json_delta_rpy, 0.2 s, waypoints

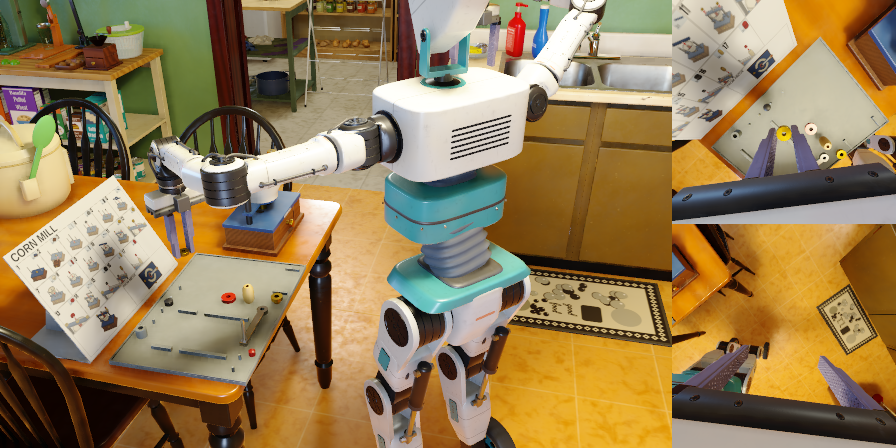R 364 -355 1215, 0 0 -100, 0 -100 0, 128. L 321 575 926, 0 1 -100, 17 -99 -1, 27. Base. Camera -1022 916 1732, 76 -43 -49, -51 -86 -3

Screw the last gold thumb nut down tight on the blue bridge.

{"right": {"position": {"x": 0.0, "y": -0.1, "z": 0.0}, "rotation": {"roll": 0.1, "pitch": 0.0, "yaw": 0.0}}, "left": {"position": {"x": 50.3, "y": -76.7, "z": 44.4}, "rotation": {"roll": -0.4, "pitch": 0.0, "yaw": 14.2}, "grip": 0.00}, "base": {"forward": -0.1, "left": 0.0, "turn_left": 0.0}}
